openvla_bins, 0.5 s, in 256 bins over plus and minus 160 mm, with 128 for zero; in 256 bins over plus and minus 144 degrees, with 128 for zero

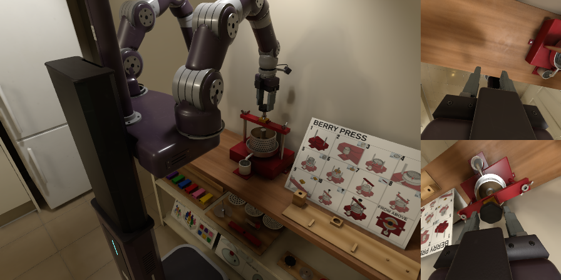R 226 -147 1069, 4 84 53, -48 -45 75, 57. L -43 -174 1239, 5 84 54, 74 33 -59, 45. Base. Camera 1539, -4 -85 -53

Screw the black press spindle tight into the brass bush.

128 128 128 128 128 128 137 128 128 128 128 128 128 122 128 128 128
